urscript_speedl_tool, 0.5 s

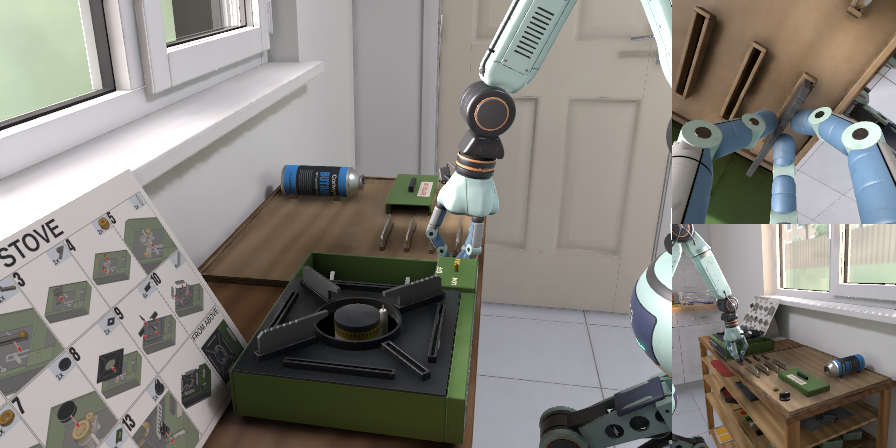R 184 456 980, -14 99 2, 96 14 -22, 12, tips 0 -14 146, 12 7 147, -11 6 147. Base. Camera 497, -1 37 93, 100 3 0

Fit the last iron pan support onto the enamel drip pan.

speedl(in_tool([0.000, 0.000, 0.002, 0.00, 0.00, 0.00]), a=5)
rq_move(255)
set_thumb([0.000, -0.003, 0.001])
set_index([-0.012, -0.006, 0.001])
set_middle([0.011, -0.006, -0.001])
set_base([0.000, 0.000, 0.000])
